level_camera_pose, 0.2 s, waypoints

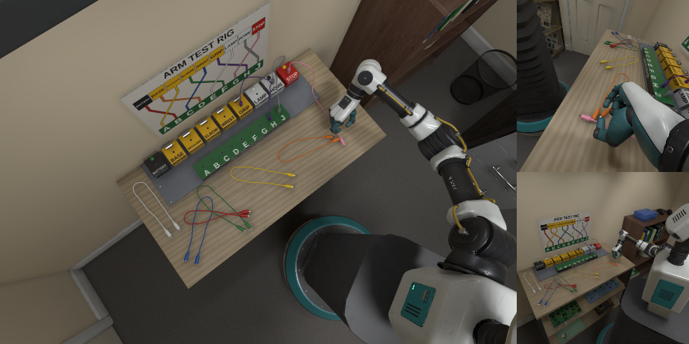R 326 1024 365, 22 91 -35, -85 0 -53, 11, tips 17 28 107, 18 66 108, 6 43 74, -10 40 66, -21 39 59. Base. Camera 1096, 1 98 19, 100 -1 0
R582756341522591465415500447011t500500500i500500500m500500500r500500500l500500500 B500500500

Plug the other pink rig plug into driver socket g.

R582756341522591466415500447012t500499500l500500499 B507508486
